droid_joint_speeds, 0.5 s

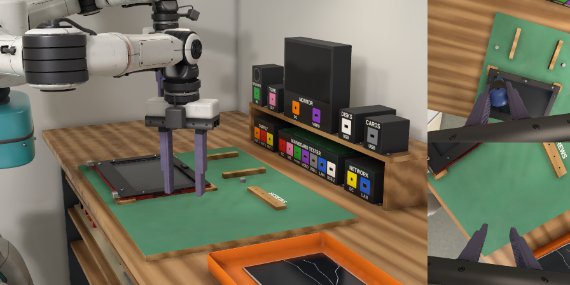R joints 101 71 -103 116 -88 86 -11, 394 -332 98, 0 0 -100, 82 -57 0, 50. L joints 104 32 -93 94 -78 94 91, 475 131 188, 0 0 -100, 48 -87 0, 31. Torso joints 332. Base. Camera 112 -1463 489, 28 93 -25, 96 -29 -2

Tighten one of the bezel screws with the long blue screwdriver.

[0.00, 0.00, 0.00, 0.00, 0.00, 0.00, 0.00, 0.61, -0.08, 0.00, 0.11, 0.00, -0.07, 0.07, -2.17, 1.00, 0.000, 0.000, 0.000, 0.000]
